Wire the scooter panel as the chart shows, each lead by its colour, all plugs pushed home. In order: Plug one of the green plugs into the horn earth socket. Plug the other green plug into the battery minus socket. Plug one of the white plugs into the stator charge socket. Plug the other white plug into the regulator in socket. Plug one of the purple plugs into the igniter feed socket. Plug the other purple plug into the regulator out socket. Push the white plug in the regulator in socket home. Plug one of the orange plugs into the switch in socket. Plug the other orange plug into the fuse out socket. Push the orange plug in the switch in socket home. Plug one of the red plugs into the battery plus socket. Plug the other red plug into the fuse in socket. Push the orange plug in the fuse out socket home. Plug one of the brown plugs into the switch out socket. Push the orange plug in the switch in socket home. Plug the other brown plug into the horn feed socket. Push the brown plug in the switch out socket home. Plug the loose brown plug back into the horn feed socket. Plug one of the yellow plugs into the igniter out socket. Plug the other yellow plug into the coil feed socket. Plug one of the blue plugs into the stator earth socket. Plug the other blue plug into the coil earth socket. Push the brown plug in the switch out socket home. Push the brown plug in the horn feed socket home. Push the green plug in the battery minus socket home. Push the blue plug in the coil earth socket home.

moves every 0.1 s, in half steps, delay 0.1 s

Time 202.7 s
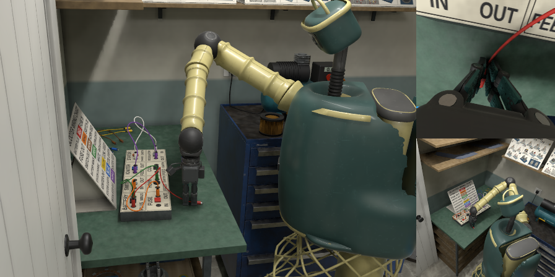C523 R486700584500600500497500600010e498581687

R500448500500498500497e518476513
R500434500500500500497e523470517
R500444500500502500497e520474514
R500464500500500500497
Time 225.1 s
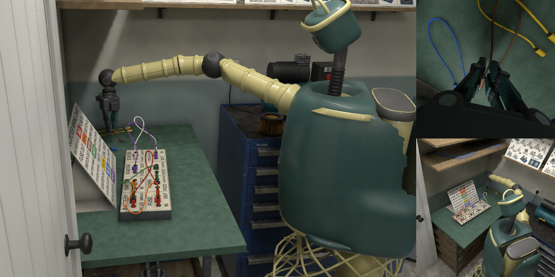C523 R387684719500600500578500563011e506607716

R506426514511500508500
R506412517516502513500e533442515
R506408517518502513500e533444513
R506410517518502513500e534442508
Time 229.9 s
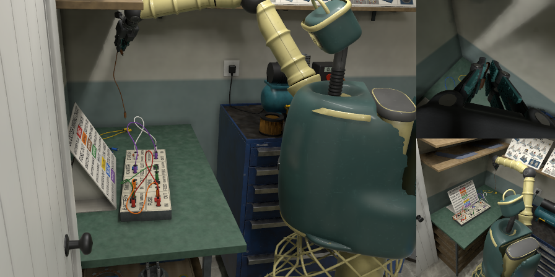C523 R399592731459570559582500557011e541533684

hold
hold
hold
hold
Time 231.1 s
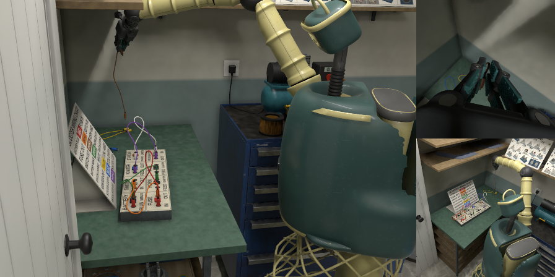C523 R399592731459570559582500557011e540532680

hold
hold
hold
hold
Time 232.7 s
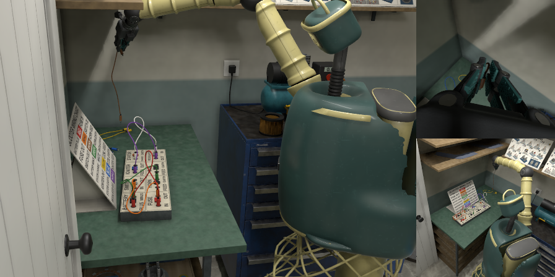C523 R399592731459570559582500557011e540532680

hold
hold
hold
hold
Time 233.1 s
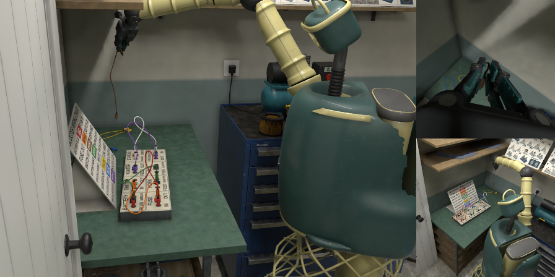C523 R399592731459570559582500557011e540532680

hold
hold
hold
hold
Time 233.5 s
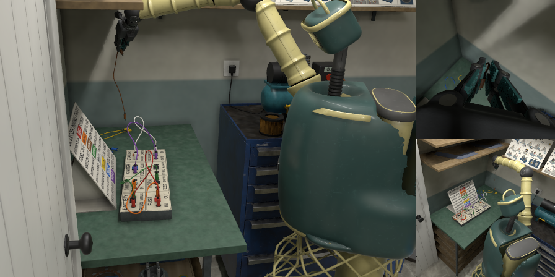C523 R399592731459570559582500557011e540532680

hold
hold
hold
hold
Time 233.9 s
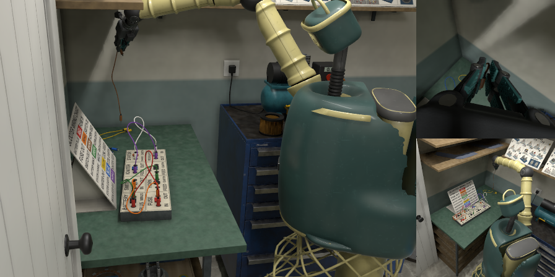C523 R399592731459570559582500557011e540532680

hold
hold
hold
hold
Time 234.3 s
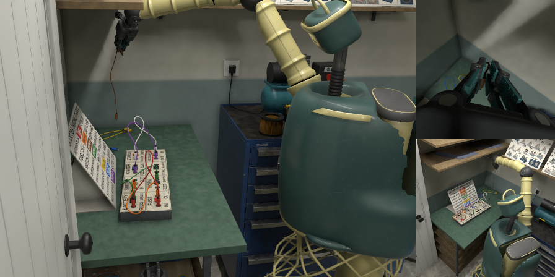C523 R399592731459570559582500557011e540532680

hold
hold
hold
hold
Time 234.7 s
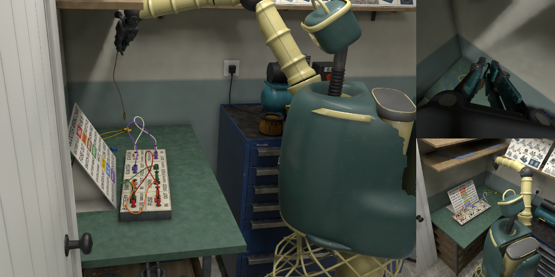C523 R399592731459570559582500557011e540532680

hold
hold
hold
hold
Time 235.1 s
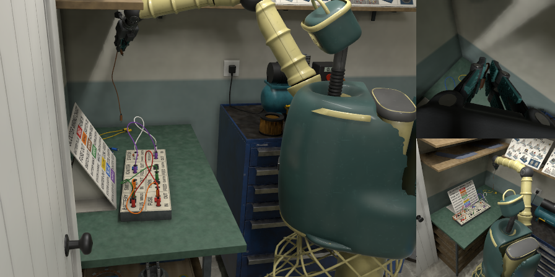C523 R399592731459570559582500557011e540532680

hold
R514506494
R530514490499498499500
R557524483494492497500
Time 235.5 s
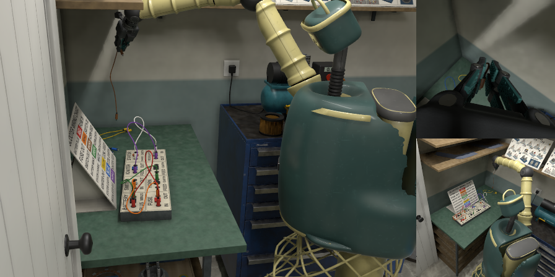C523 R401593730459570559582500557011e542530680

R579532477493488496500
R592540473491486494500
R593542469491486492500e584474532
R593546469490486490500e584482541
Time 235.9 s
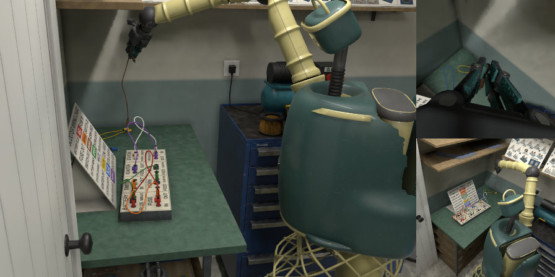C523 R418600725456573552577500564011e559523684

R596548471490486490500e584486538
R596546469490484490500e582492542
R592544462489480489500e584500555
R586544456486468483500e584522586
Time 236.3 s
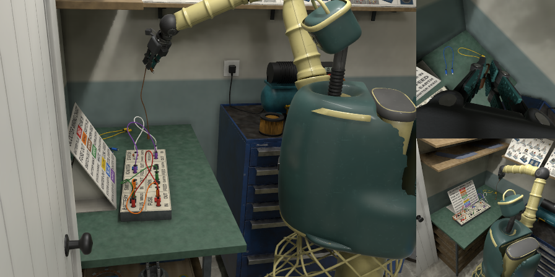C523 R438611719456579542569500573011e577521692

R579544457483456477500e580546616
R572542456483448472500e564566628
R563540453484446470500e543574619
R556538446487444468500e523570596
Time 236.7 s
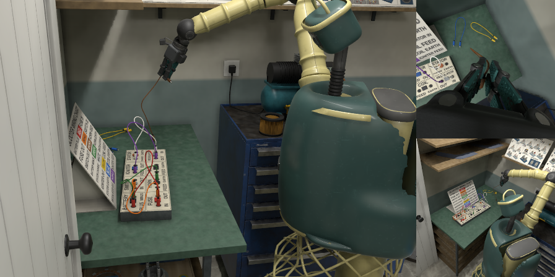C523 R455620709460590519542500591011e592532716

R556538440490444468500e506560576
R558538439494444466500e493548555
R559536438497444466500e483536537
R559534429500444469500e477524520
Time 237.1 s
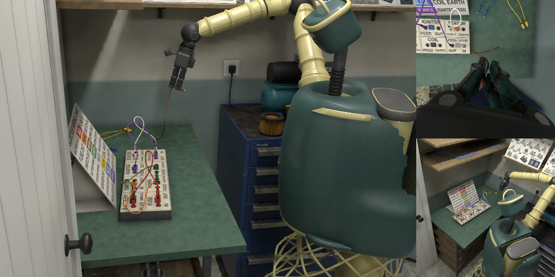C523 R467629697478598501502499600011e591542728

R558528422504444473500e475512509
R556516412504444482500
R552508405501444490500e485522518
R545498401499444496500e478552545
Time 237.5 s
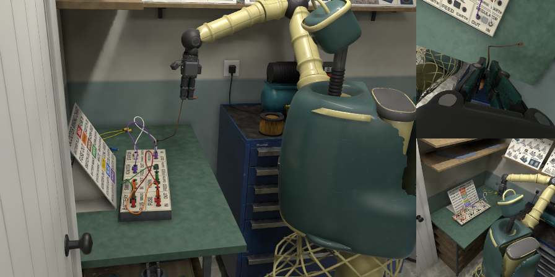C523 R480634680494600499462499592011e588545730

R538490399497446500500e466570557
R531482401496448501500e459554538
R529476397496446501500e460518506
R528474392496446501500e463492483
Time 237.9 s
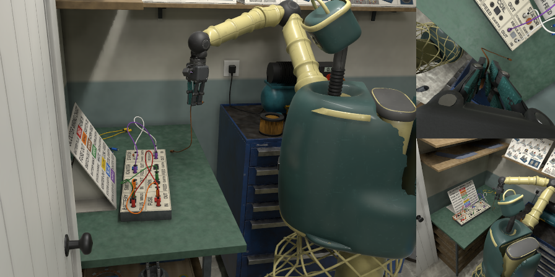C523 R488631658495600496429499570011e580553736

R528474392496446501500e462484473
R528476395494446500500e457484472
R527476397494444500500e453484470
R518480394494444500500e442484462
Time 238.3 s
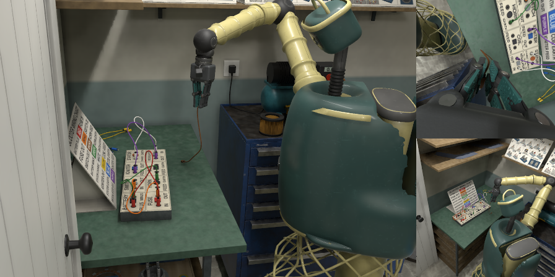C523 R494626636496600493407499537011e572549729

R504488394494446500500e431488456
R473508405493452499500e414502456
R442526422490458499500e404514458
R418542449487462499500e408522468
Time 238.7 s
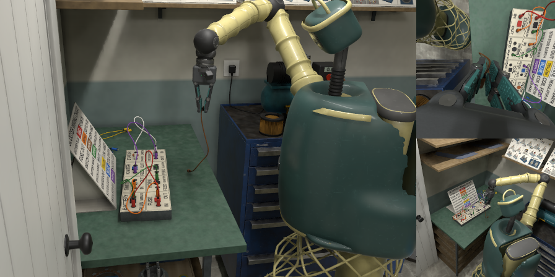C523 R492626615500599489400500500011e555548719

R408550471487462499500e412538481
R405554482489464500500e412554489
R402556488489466500500e411564490
R402554488489466500500e414566488
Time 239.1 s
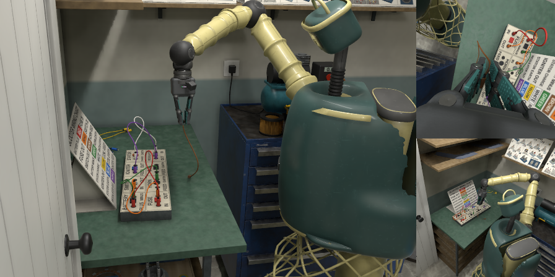C523 R473637609506598482404501473011e536558715

R404554486490466499500e416568482
R408560488492466497500e418572478
R412568489489464494500
R421578489482466490500
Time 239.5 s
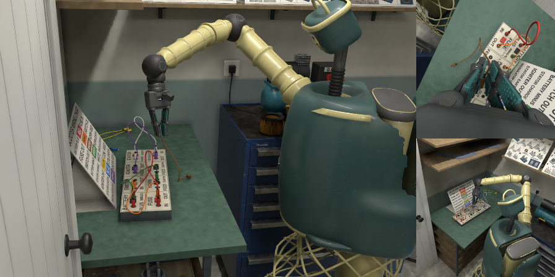C523 R454649606514596477414501449011e518573711

R432584492474468483500
R446588495466470475500
R459590496462472468500e434644493
R473582496467476468500e445632487
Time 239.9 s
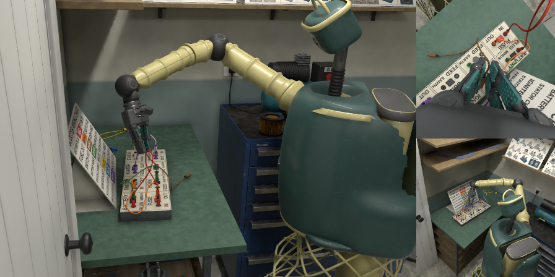C523 R441666605535586464429500430011e503599708

R482572496474480472500
R490548496483488483500
R496528496493494493500
R499512499497498497500
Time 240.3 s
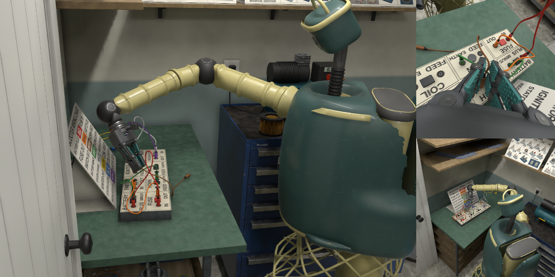C523 R437680604554572457438500422011e496615705

R499508499
hold
R500502500
R500500500500498500500
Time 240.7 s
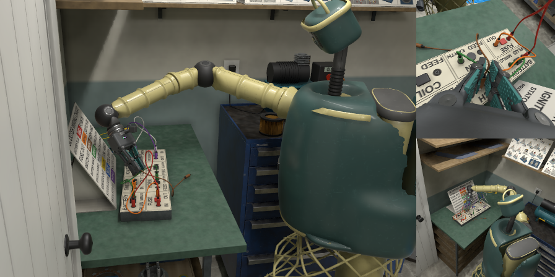C523 R437681604555571456438500421011e496616704

R500500500
hold
hold
hold
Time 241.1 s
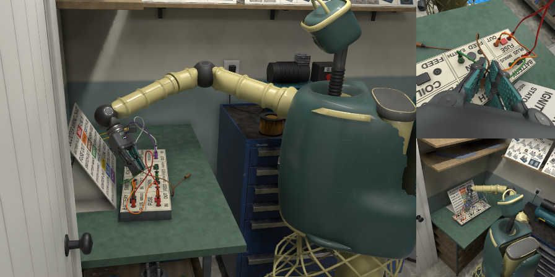C523 R437681604556571457439499421011e495616704

hold
hold
hold
hold
R507512499
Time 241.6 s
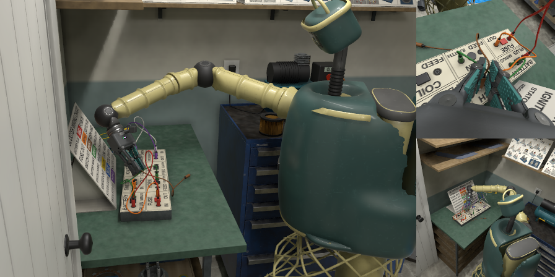C523 R437681604556571457439499421011e495616704

R513524499
R510524499
R501516501
R499510501
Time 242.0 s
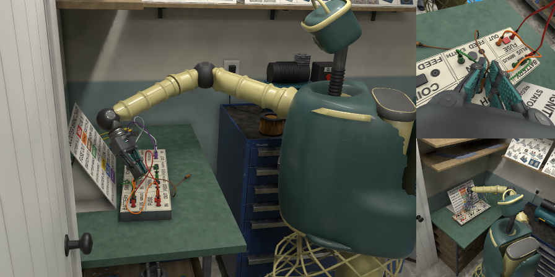C523 R438685604556571457439500421011e495618705

R494506503
R490504507
R484500510
R483500511
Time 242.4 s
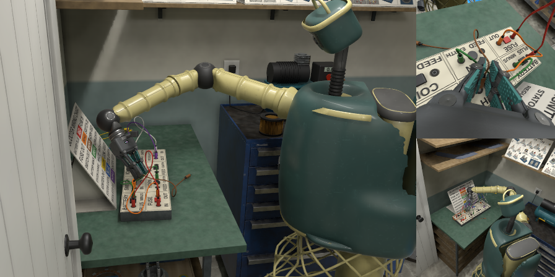C523 R438685604556570457439500421011e495618704

R484500513
R484502513
R484504510
R486504509
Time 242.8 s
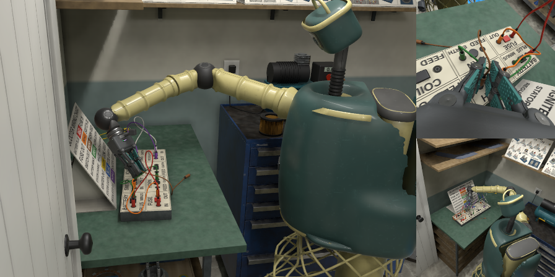C523 R436684606556570456439499421011e495618704

R489506509501502501490
R493508504
R497512503
R497516500
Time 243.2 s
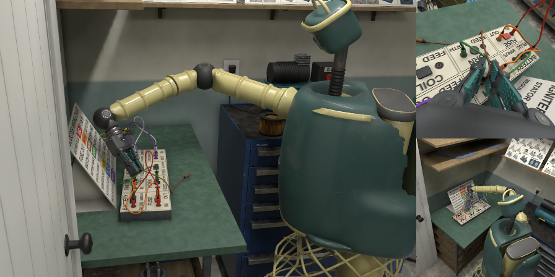C523 R434685607556570456439500421011e495618704

R497518500
hold
R499512501
hold
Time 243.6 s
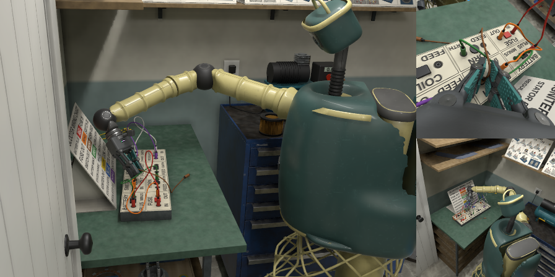C523 R434686607556570456439500421010e495619704

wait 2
R499506499
R499502499501500501515
hold
R501498499
hold
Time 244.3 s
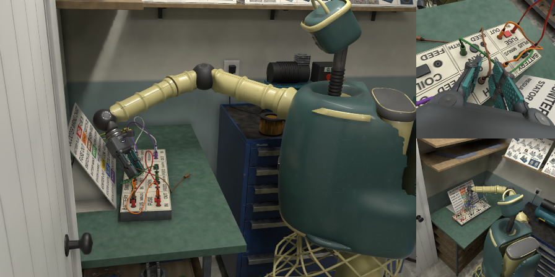C523 R434686607556571456439500421026e495618704

R500496500
R490488507503500503500
R479474516506500506500
R470458521511500514500e504464496
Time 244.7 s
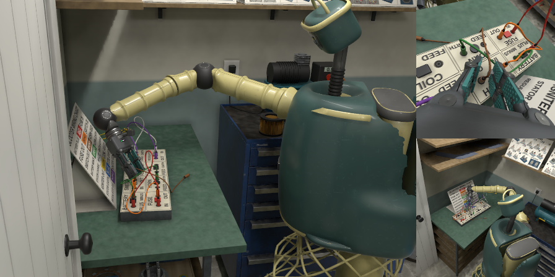C523 R433684608555572457439500421026e495616703

R465450527518500524500e507448496
R461444531523500528500
R460442528523500528500
R472450511520510523500
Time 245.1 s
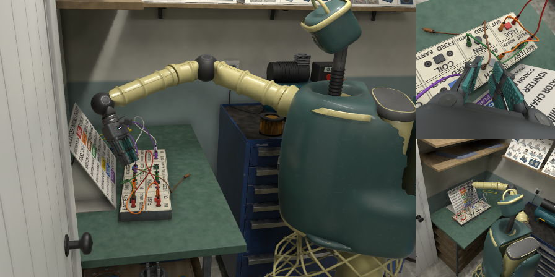C523 R425673614541585468438500421026e497603702

R489462492514520517500
R506478475513526513500
R517490463513530513500
R524498456516530513500
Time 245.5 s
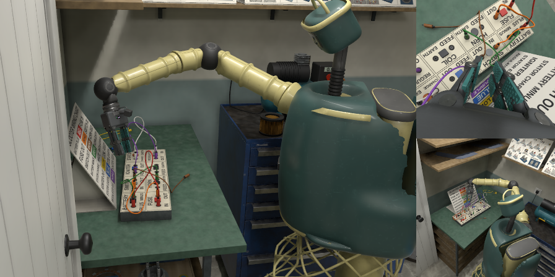C523 R423667612526593473427500431026e501592702

R525500457516530513500e514452486
R524500459516530513500e511452480
R522502460516530510500
R522502457517530508500
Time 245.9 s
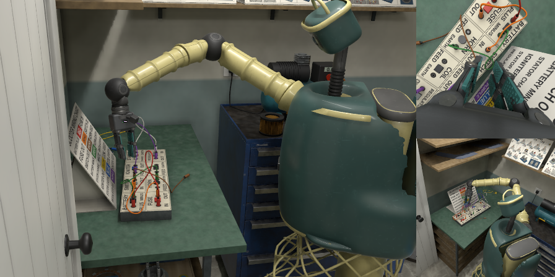C523 R429667603512597480414500450026e503581697

R524506456518530507500
R521508459518530507500
R518510462517530506500
R517514466516526504500e498464439
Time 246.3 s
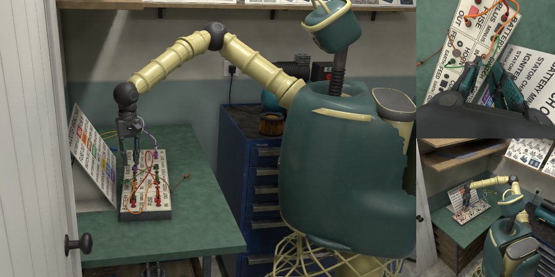C523 R433668594503600491404500471026e504569684

R514518474516522504500e496474445
R508518483510514501500
R504512493504506501500
R503510497
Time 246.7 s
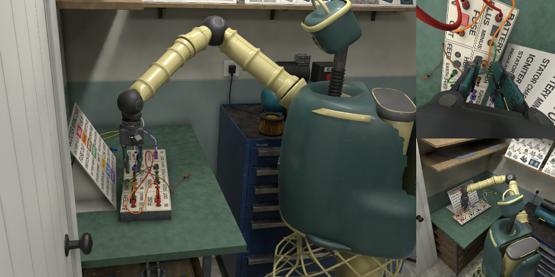C523 R435672589500600500401500484026e503566676

R503506497500502500500
R500504497
R499502499
hold
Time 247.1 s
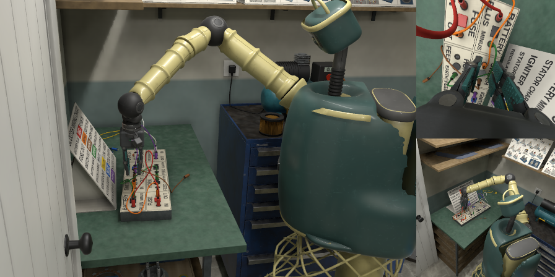C523 R436673589500600500401500486026e503566675

hold
R501500499
hold
hold
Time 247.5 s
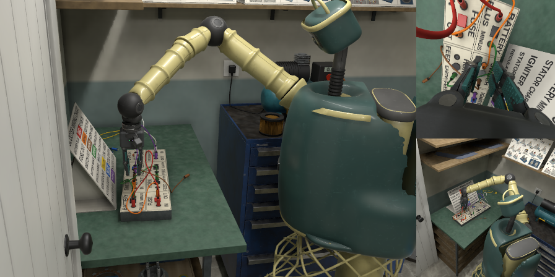C523 R436673589500600500401500485026e503566675

hold
R500512500500500500496
R500524500
R501540501
R500548503
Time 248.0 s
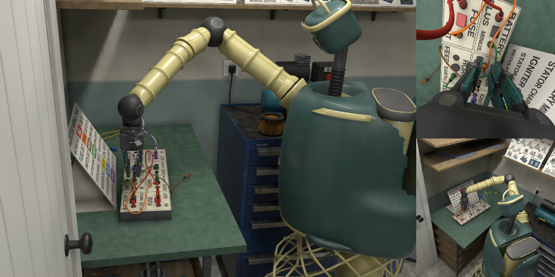C523 R436677589500600500401500485022e501567674

R500548500e483524497
R500540500
R500528500
R500516500
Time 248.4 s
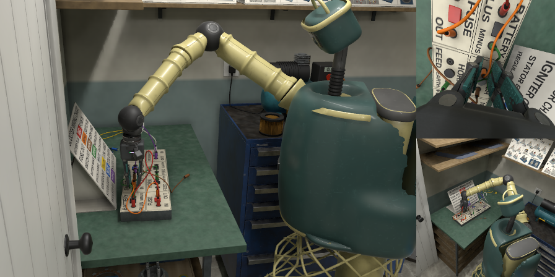C523 R436686589500600500401500485022e498571674

R500508500
hold
hold
R500500500500500500478
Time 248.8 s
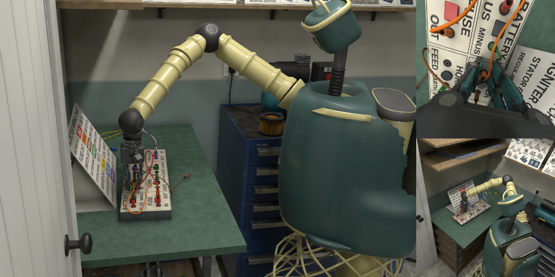C523 R436688589500600500401500485022e498572673

hold
hold
hold
hold
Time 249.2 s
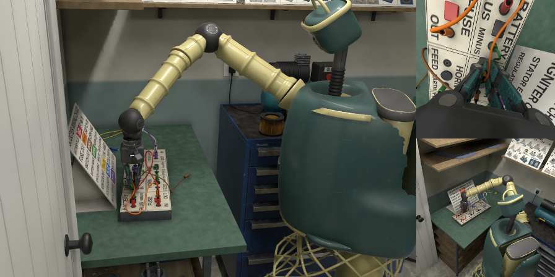C523 R436688589500600500401500485011e498572674

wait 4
R500504500
R500506500
R500510500
R500514500
R500514500
R500514500
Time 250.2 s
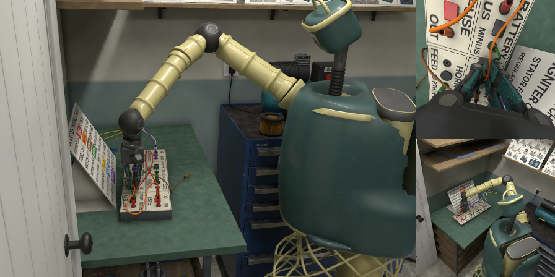C523 R436688589500600500401500485011e498572673

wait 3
R500508500
R501502499500500500515
R501502499500500500509
hold
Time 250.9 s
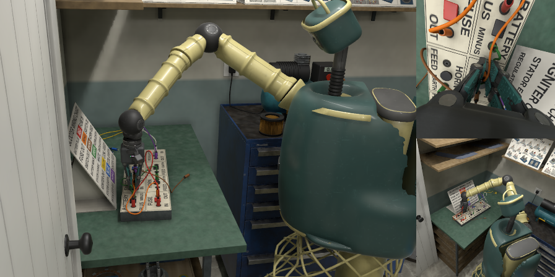C523 R436688589500600500401500485020e498572673

R500500500
R500498500
R500490500
R500478500
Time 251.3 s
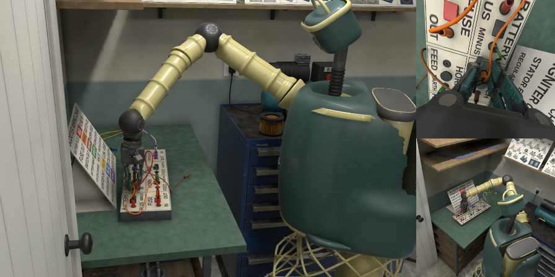C523 R436688589500600500401500485020e498571673

R500464500e510490507
R500450500500500500506e513486510
R500438500
R503434503
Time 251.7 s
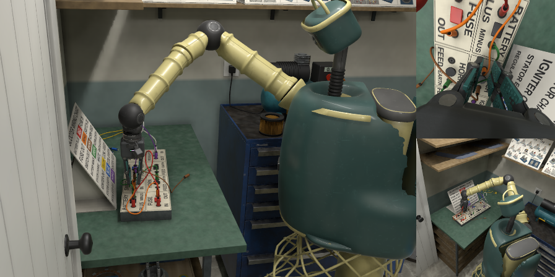C523 R436679589500600500401500486026e502567675

R521442518501506499500
R541452538501514499500
R558470555500522500500e551462554
R568486565500524500500e555468561
